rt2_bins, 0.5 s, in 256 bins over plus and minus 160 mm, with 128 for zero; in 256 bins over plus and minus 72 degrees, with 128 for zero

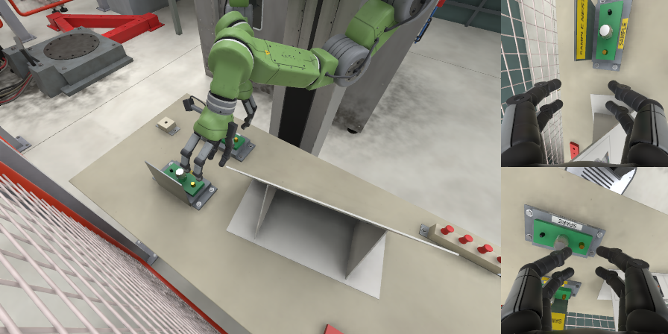R 277 6 123, 10 10 -99, -52 85 4, 35, tips 18 -26 147, 18 26 147, -18 25 147, -18 -25 147. L 480 120 187, 43 3 -90, -88 -21 -43, 70, tips 18 43 146, 18 -43 146, -18 -43 146, -18 43 146. Base. Camera 633 427 643, -41 -41 -82, -72 69 1

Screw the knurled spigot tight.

0 114 153 126 126 109 179 184 128 128 128 128 128 128 128 128 128 128 128 128 128 128 128 128 128 128 114 128 128 128 128 128 128 128 128 128 128 128 128 128 128 128
